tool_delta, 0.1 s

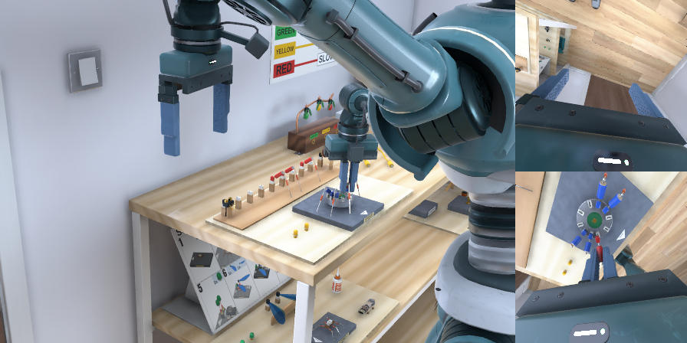R 227 552 1303, 0 100 0, 99 0 14, 9. L -75 275 819, 0 100 0, -48 0 -88, 110. Base. Camera 647, 1 37 93, 100 -3 0

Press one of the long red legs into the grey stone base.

R500500502500500500491 B500500500
